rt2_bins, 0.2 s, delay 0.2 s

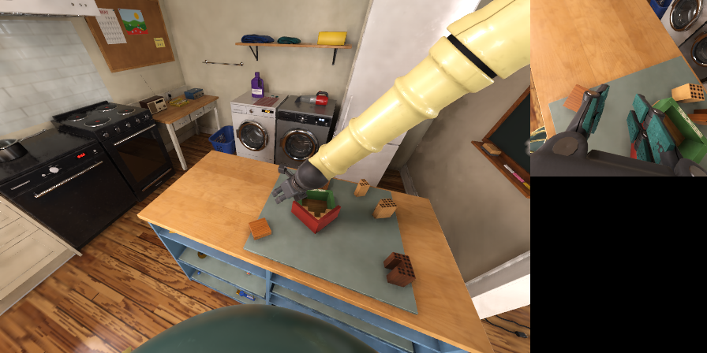R 617 82 197, 37 40 -84, 72 -70 -1, 42. Base. Camera 132 21 699, 74 20 -65, 26 -97 0

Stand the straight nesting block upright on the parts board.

0 121 136 124 115 137 151 52 128 128 128
